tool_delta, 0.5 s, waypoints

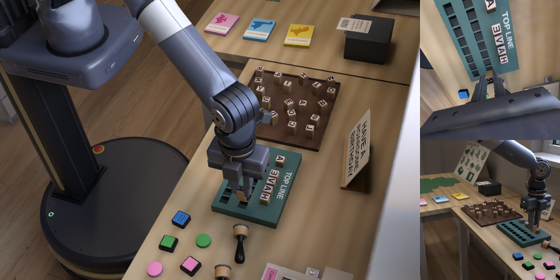R -15 792 622, 1 100 0, 92 0 -38, 17. Base. Camera 869, -7 72 69, 99 10 0

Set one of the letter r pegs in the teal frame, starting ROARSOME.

R501499515500500500483 B500500500
